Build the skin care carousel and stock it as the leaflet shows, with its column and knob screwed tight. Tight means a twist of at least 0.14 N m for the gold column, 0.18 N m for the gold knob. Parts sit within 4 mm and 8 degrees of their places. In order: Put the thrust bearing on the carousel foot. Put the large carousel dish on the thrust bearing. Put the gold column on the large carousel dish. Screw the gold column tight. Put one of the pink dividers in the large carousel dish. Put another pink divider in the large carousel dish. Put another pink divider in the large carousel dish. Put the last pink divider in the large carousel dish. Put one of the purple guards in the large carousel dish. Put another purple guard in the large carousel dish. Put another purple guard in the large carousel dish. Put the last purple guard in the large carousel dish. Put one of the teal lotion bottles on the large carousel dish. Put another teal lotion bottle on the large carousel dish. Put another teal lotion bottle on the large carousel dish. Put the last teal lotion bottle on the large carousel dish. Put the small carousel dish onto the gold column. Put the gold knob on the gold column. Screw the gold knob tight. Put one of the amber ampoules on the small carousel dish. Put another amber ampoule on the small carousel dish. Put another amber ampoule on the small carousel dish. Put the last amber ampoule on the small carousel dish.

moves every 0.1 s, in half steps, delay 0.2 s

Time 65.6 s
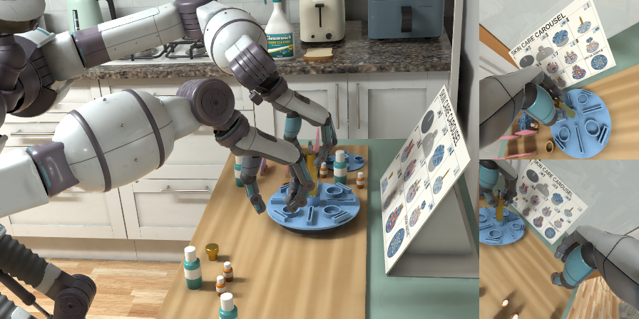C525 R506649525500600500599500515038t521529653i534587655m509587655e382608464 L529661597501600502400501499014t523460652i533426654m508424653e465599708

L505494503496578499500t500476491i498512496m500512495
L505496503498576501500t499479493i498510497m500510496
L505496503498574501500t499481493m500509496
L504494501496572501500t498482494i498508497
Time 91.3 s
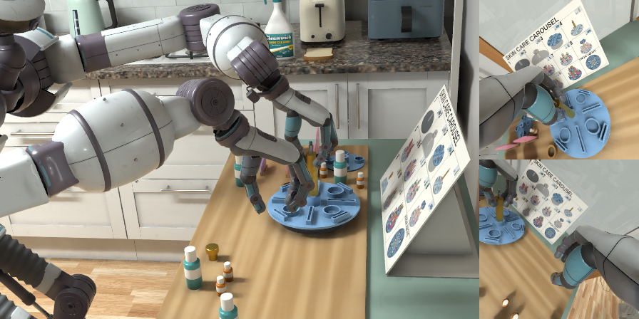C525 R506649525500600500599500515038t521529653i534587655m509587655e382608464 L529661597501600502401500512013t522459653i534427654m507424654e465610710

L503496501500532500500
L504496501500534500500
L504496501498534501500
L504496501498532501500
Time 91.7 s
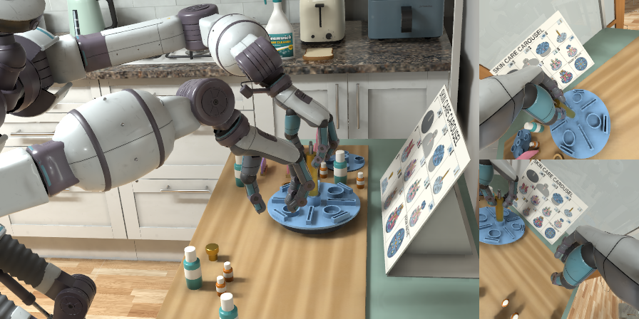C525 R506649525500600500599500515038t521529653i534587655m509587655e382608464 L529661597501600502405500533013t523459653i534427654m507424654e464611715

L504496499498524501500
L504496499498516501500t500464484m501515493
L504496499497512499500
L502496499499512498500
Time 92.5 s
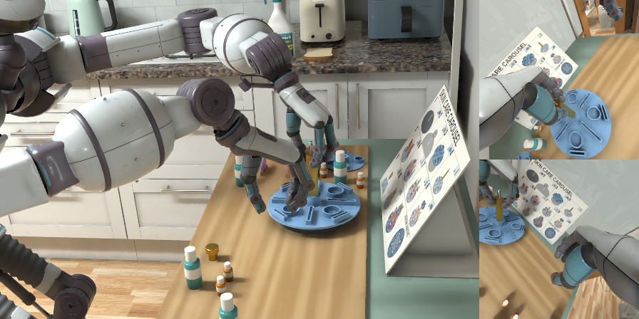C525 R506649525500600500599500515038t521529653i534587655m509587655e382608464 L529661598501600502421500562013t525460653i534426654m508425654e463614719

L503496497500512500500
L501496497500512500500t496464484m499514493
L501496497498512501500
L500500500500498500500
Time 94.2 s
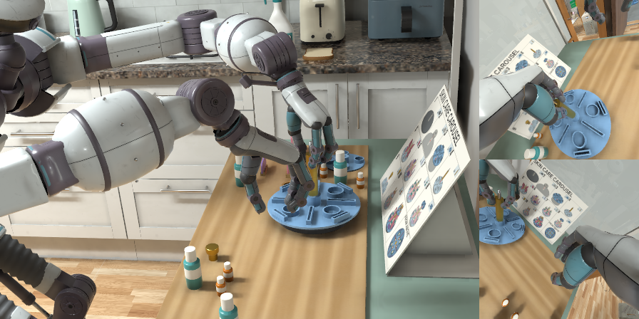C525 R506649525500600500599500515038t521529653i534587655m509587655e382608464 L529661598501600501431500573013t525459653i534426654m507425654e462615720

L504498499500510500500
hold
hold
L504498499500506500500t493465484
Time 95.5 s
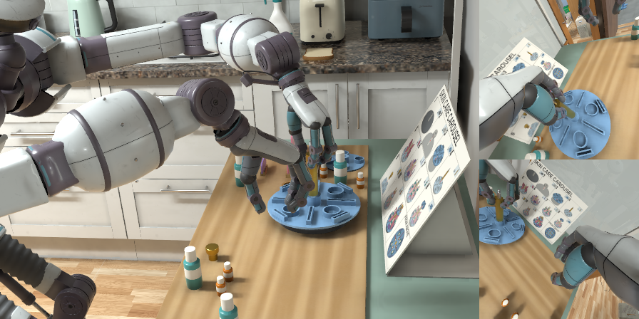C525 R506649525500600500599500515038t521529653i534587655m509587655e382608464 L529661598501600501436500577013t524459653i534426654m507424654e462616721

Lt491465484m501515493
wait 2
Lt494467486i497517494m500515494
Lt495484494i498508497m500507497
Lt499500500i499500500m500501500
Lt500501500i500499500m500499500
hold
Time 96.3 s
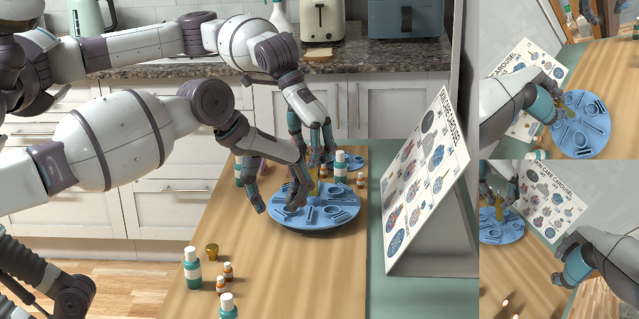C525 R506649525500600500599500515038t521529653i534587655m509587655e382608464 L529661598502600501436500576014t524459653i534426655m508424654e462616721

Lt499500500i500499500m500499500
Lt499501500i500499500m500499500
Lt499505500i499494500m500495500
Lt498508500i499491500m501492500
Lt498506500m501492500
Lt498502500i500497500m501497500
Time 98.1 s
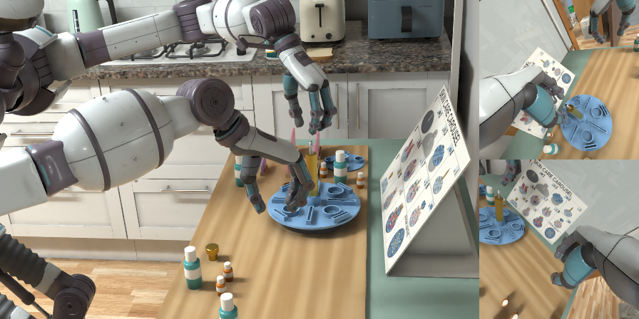C525 R506648525500600500599500515038t521529653i534587655m509587655e382607464 L529641601502600501433501575031t522468653i534416655m509416654e460607724

L484534609499464498500e451506586
L482542605499464498500e451514580
L485546600499466498500e451520573
L486558597499466498500e451522567
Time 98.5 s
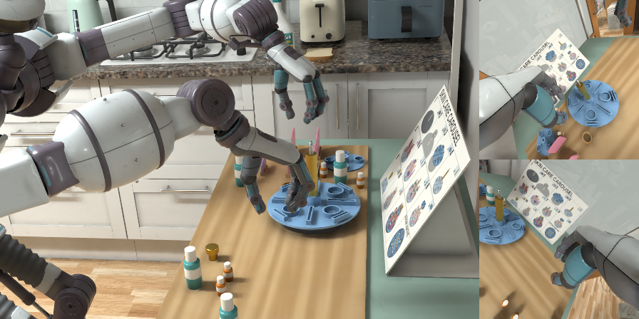C525 R506649525500600500599500515038t521529653i534587655m509587655e382608464 L525645625504600500416503554031t522468653i534416655m509416654e450608743

L488560590499468498500
L487570582500472500500
L490568565502480499500
L494564546502486499500
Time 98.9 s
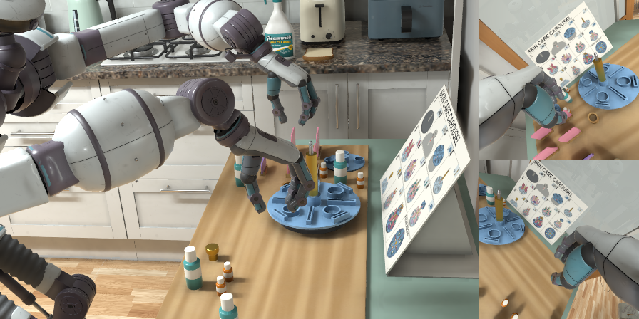C525 R506648525500600500599500515038t521529653i534587655m509587655e382608464 L522655646506600499405506531031t522468653i534416655m509416654e440612757

L497552528502490499500
L499544515500494500500e494510506
L500528506
hold
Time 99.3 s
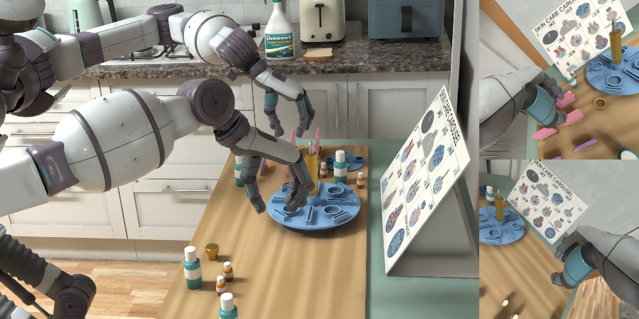C525 R506649525500600500599500515038t521529653i534587655m509587655e382608464 L521669656507600500402507520031t522468653i534416655m509416654e434618763

L500500500
hold
hold
L493516498499498498500t500498500i500503500m500502500
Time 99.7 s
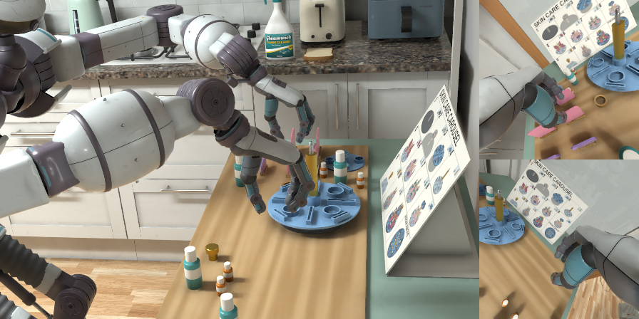C525 R506649525500600500599500515038t521529653i534587655m509587655e382608464 L521672657507600500402507519031t522468653i534416655m509416654e434619764

L489532497t500496500i500505500m500504500
L491542499502498499500t500496500i500505500m500504500
L497538499t499496500i500506500m500505500
L499534498t499496500m500505500
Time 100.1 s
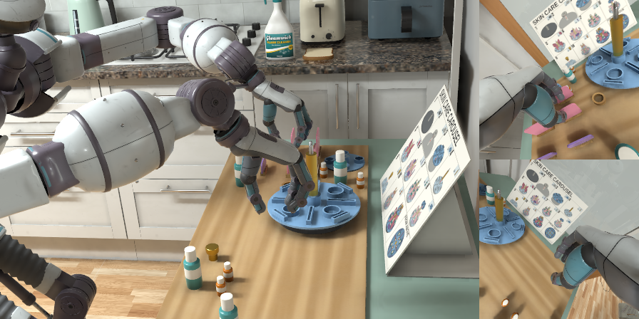C525 R506649525500600500599500515038t521529653i534587655m509587655e382608464 L519676657508600500402507518026t522465653i534419655m509419654e433620764

L500526500t500496500
L500512500t501492498i499505499m500503499
L498504501t500500501i500500499m500501500
Lt500501500i500499500
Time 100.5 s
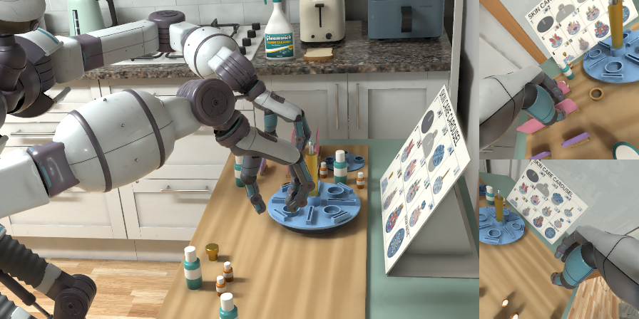C525 R506649525500600500599500515038t521529653i534587655m509587655e382608464 L519683657507600501402507517016t521460653i534424655m509424654e434623764

hold
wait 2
L501500502
hold
hold
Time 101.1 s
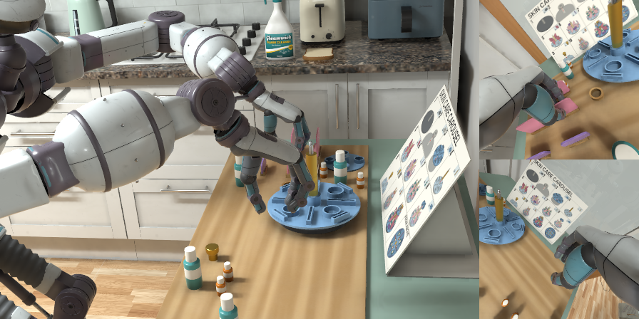C525 R506649525500600500599500515038t521529653i534587655m509587655e382608464 L519683657508600500402507517015t521460653i534424655m509425654e434624764

hold
Lt500498500i500504500m500503500
Lt500496500i500505500m500505500
Li500505500
Lt500497500i500505500m500505500
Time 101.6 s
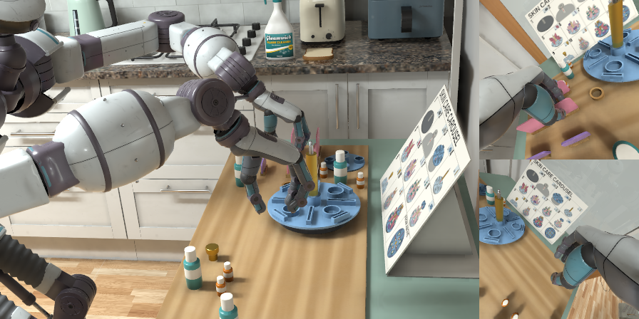C525 R506649525500600500599500515038t521529653i534587655m509587655e382608464 L519683657508600500402507517013t522459653i534426655m509426654e434624764

Lt500497500i500505500m500505500
Lt500497500i500506500m500505500
Lt500497500m500504500
Lt500499499i500501499m500501499
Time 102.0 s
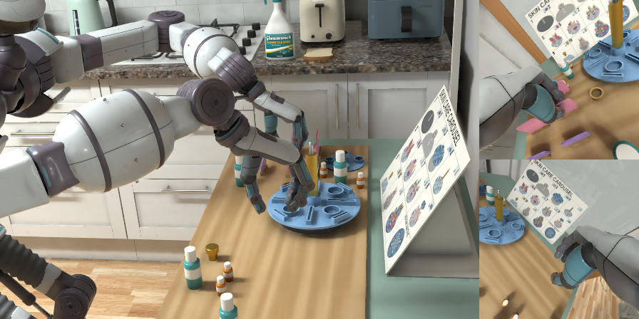C525 R506649525500600500599500515038t521529653i534587655m509587655e382608464 L519683657508600500402507517003t522455653i534432655m509432655e434624764

Lt500494498i499502498m500502498
Lt501489497i499504498m500503498
L500492500t501489497m500504498
L500476500i499505498m499505498e500482500
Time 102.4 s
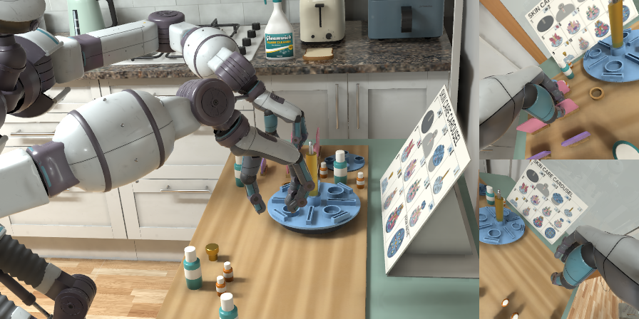C525 R506649525500600500599500515038t521529653i534587655m509587655e382608464 L519683657508600501402507517001t522455653i534434654m509433654e434624764

L500466500t501490497i498506498
L500466500
L500478500
hold
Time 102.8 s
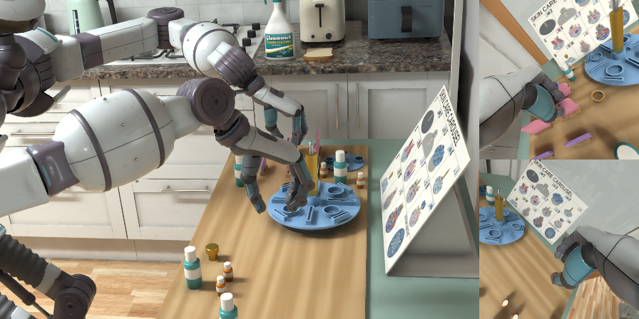C525 R506649525500600500599500515038t521529653i534587655m509587655e382608464 L519678657508600500402507517000t522454653i533434654m509434654e433621764

hold
hold
L503480491
L505460477
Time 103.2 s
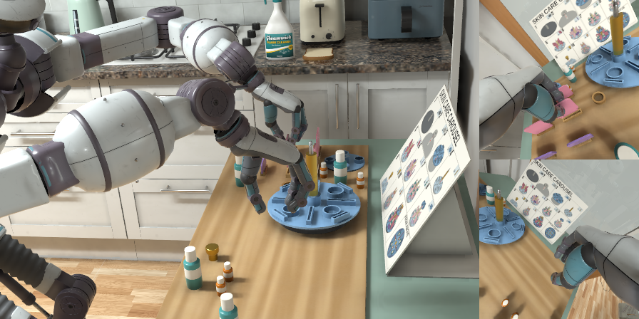C525 R506649525500600500599500515038t521529653i534587655m509587655e382608464 L519676657507600500402507517000t522454653i533434655m508434654e433620764

L513450456500502500500
L520454434
L525462418500502500500e556480435
L528470408500502500500e559480425
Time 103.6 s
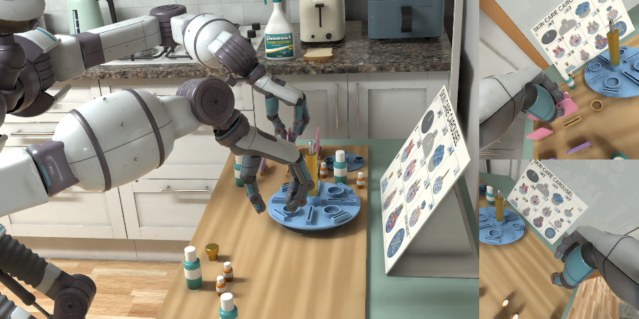C525 R506649525500600500599500515038t521529653i534587655m509587655e382608464 L521668651508600500402507518000t521454653i533434655m508434654e437618761

L530478406500504500500e557484420
L530484406e554490416
L527496411500502500500e547492421
L524508420500502500500
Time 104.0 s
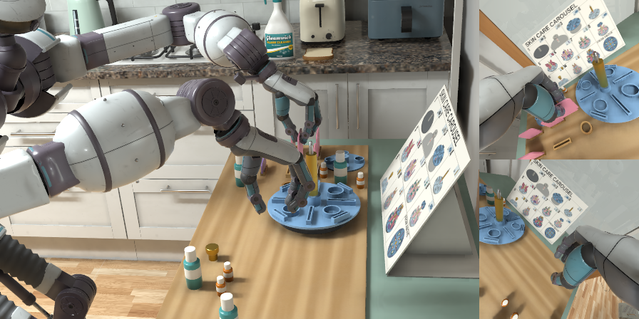C525 R507649525500600500599500515038t521529653i534587655m509587655e382608464 L527662632507600500402507520000t521454653i533434655m508434654e449615746

L521516436
L516526453
L511528471499502498500
L504526488
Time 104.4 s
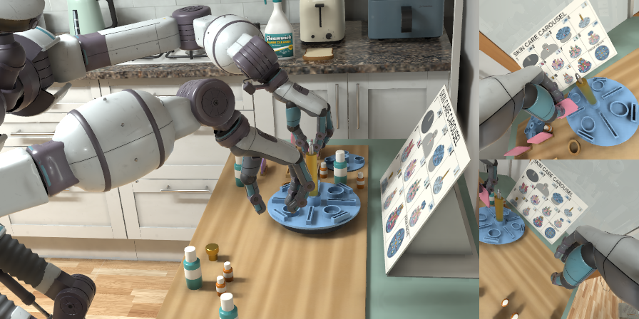C525 R506649525500600500599500515038t521529653i534587655m509587655e382608464 L532663618506600501402506521000t521454653i533434655m508434654e458614731

L501516497
hold
hold
hold
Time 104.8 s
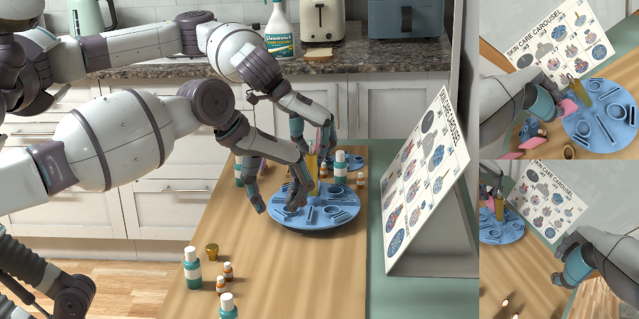C525 R506649525500600500599500515038t521529653i534587655m509587655e382608464 L533669614507600500403507522000t521454653i533434655m508434654e459617727

L500502500
L502506499
L504510499
L502512499
L503512501500498500500
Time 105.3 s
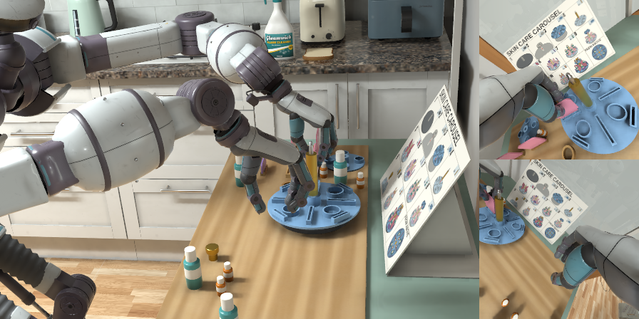C525 R506649525500600500599500515038t521529653i534587655m509587655e382608464 L533669614507600500403507522000t521454653i533434655m508434654e459618727

L501510502
L500508500e501496497
L500510500
L500508500
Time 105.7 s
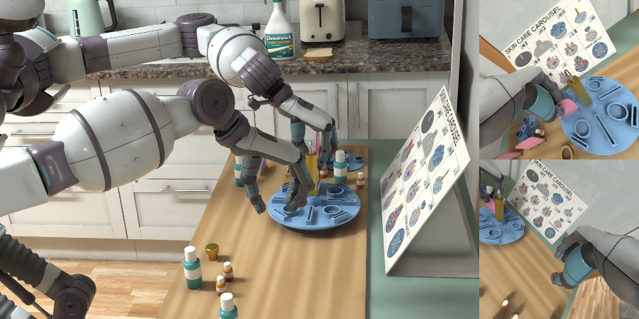C525 R506649525500600500599500515038t521529653i534587655m509587655e382608464 L534672614507600500402507521000t521454653i533434655m508434654e460619727

L500510500
L500508500
L500510500
L500506500
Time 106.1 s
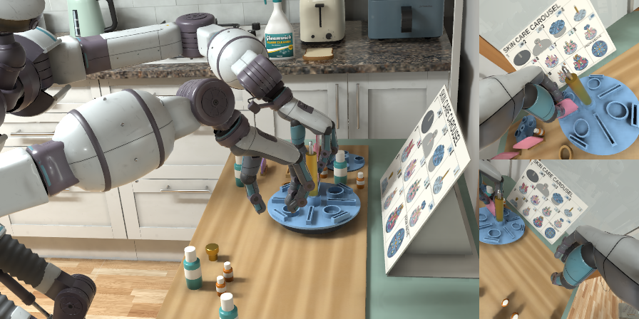C525 R506649525500600500599500515038t521529653i534587655m509587655e382608464 L534674614507600500402507521000t521454653i533434655m508434654e460619727

L500504500
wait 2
Lt500495499i500503499m500503499
Lt501500500i500501500m500501500
Lt500501500i500499500m500499500
hold
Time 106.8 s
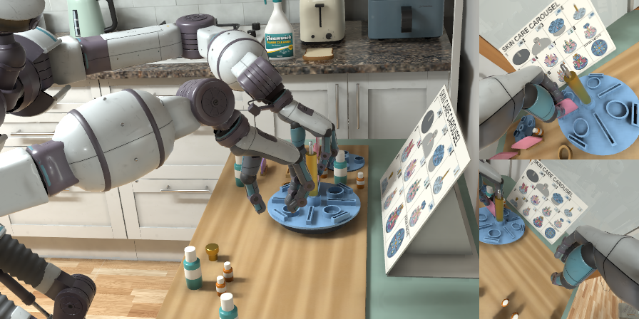C525 R506649525500600500599500515038t521529653i534587655m509587655e382608464 L534675614507600500402507521000t521454653i533434655m508434654e460620727

Lt500500499i500498500m500498500
Lt500501500
Lt500505500i500494500m500494500
Lt500506501i500493500m500493500
Lt500504500
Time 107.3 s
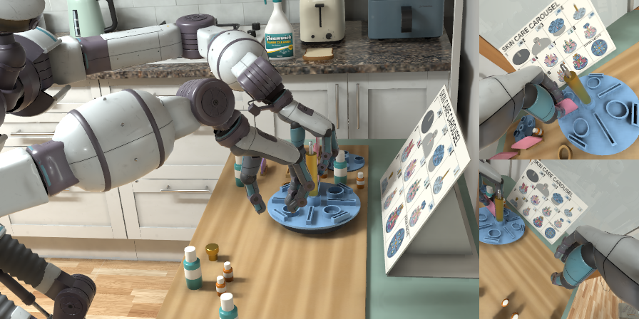C525 R506649525500600500599500515038t521529653i534587655m509587655e382608464 L534675614507600500402507521003t522456653i533432655m509432654e460620727

Lt500501500
L501488504t500499500
L501468510
L503454528
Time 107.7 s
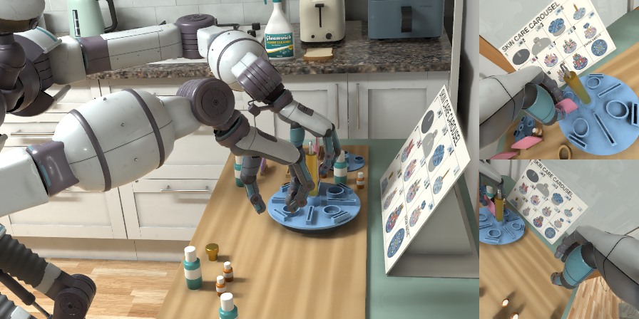C525 R506649525500600500599500515038t521529653i534587655m509587655e382608464 L534675614507600500402507521015t521461653i533425655m509425654e460620727

L504452556e480472541
L505464585501498502500
L507474603500498500500
L509492609500496500500e453500579
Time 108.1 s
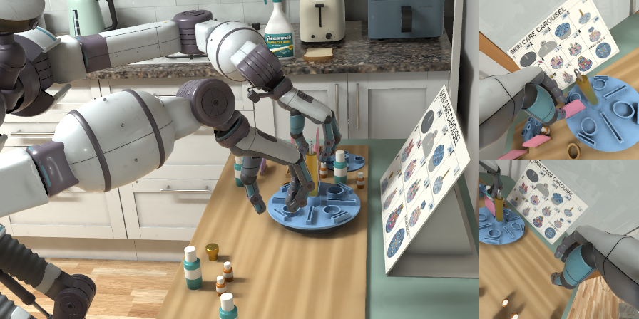C525 R506649525500600500599500515038t521529653i534587655m509587655e382608464 L534667620507600501402507521014t521460653i533425655m509425655e457617732

L510504606e451502575
L508516592e456506563
L506528574501498502500
L504532551500498500500
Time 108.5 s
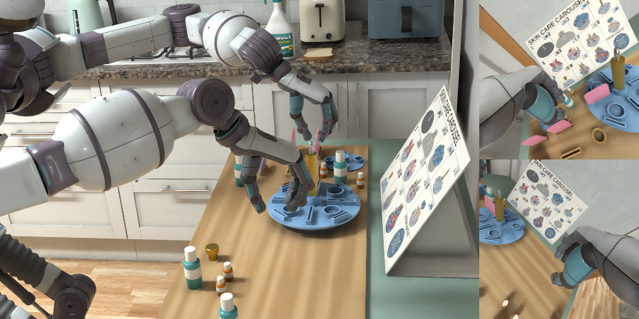C525 R506649525500600500599500515038t521529653i534587655m509587655e382608464 L535664639507600500402507519014t521460653i533425655m509425655e448616747

L504536530500498500500
L502528512
L501514504
hold
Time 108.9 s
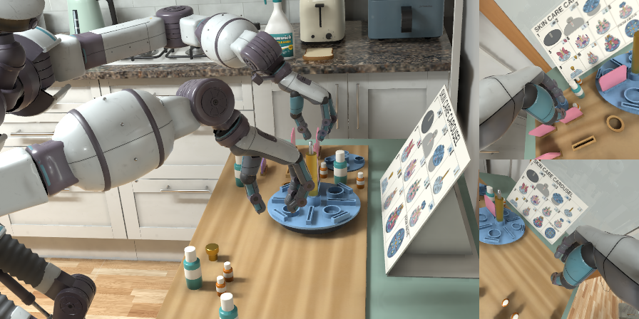C525 R506649525500600500599500515038t521529653i534587655m509587655e382608464 L536670653507600500402507518014t521460653i533425655m509425655e442619755

hold
L498516501
L498532501
L498540501
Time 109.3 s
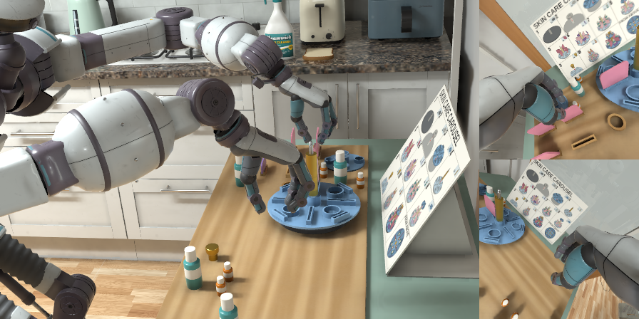C525 R506649525500600500599500515038t521529653i534587655m509587655e382608464 L537673654507600501402507518014t521460653i533425655m509425655e442620755

L498536501e500508500
L498530501499500498500
L500522500
L500512500
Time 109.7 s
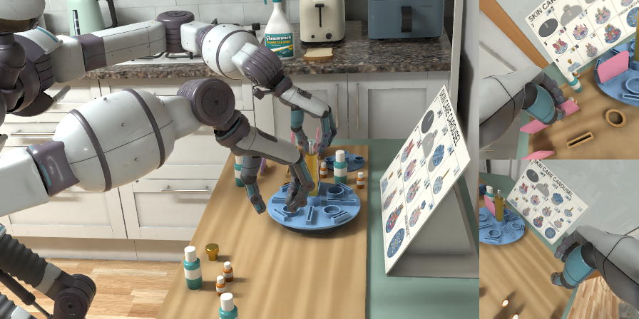C525 R506649525500600500599500515038t521529653i534587655m509587655e382608464 L536681654507600501402507518014t521460653i533425655m509425655e442622755

hold
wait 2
Lt500496500i500504500m500503500
Lt500495500i500506500m500505500
Lt500495500i500506500
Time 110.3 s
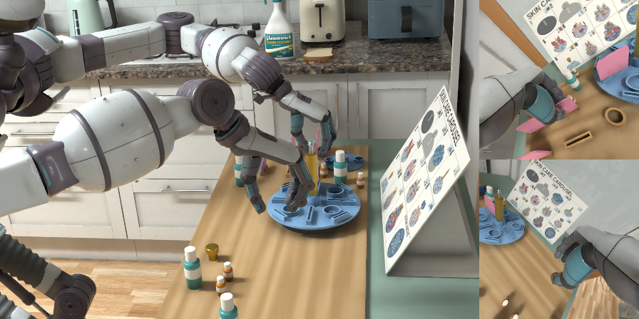C525 R506649525500600500599500515038t521529653i534587655m509587655e382608464 L536683654508600500402507518014t521460653i533425655m509425655e441623755

Lt500495500i500506500m500505500
Lt500496500i500506500m500505500
Lt500496500m500505500
Lt500498499i500503499m500501499
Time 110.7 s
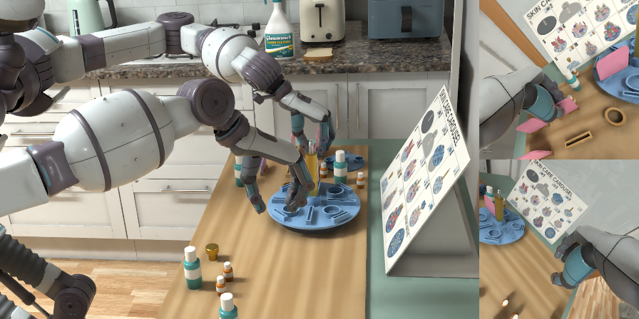C525 R506649525500600500599500515038t521529653i534587655m509587655e382608464 L536683654508600500402507518003t522454653i534431655m509430655e441623755

Lt501492497i499504498m500501498
Lt501488495i499505497m500503497
Lt501487496i498506498m500504498
L500490500i498507497m500505498
